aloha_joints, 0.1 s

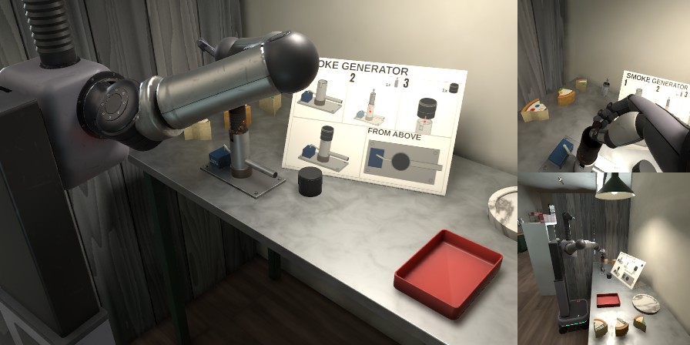R joints 135 60 47 136 60 41 -70, 450 -54 1092, 8 55 -83, 99 -14 0, 9, tips 13 28 105, 20 50 106, 5 50 105, -9 36 47. Torso joints 834. Base. Camera -402 -821 1563, 65 55 -52, 62 -79 -5
[2.359, 1.053, 0.822, 2.365, 1.052, 0.715, -1.222, 0.11, 0.013, 0.028, 0.105, 0.020, 0.050, 0.106, 0.005, 0.050, 0.105, -0.009, 0.036, 0.047, 0.834, 0.000, 0.000, 0.000]

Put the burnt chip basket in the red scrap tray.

[2.478, 1.082, 0.855, 2.350, 1.265, 0.769, -1.350, 0.00, 0.015, 0.042, 0.101, 0.019, 0.041, 0.103, 0.005, 0.044, 0.103, -0.009, 0.036, 0.047, 0.833, 0.000, 0.000, 0.000]
